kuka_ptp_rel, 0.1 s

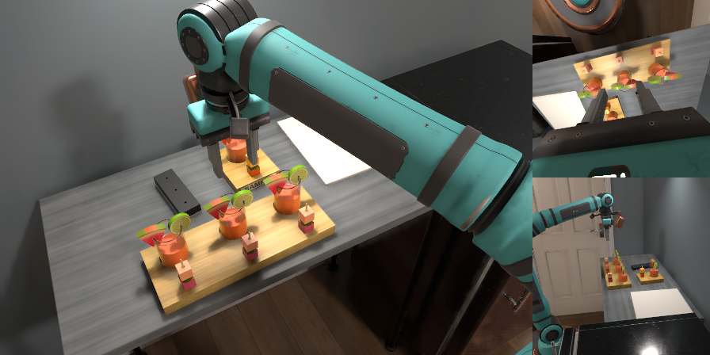R joints -34 -13 92 0 100 22, 434 249 1152, 0 0 -100, -20 98 0, 51. Base. Camera -83 330 1625, 69 -18 -70, -29 -96 -5

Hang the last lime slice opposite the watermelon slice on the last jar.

END
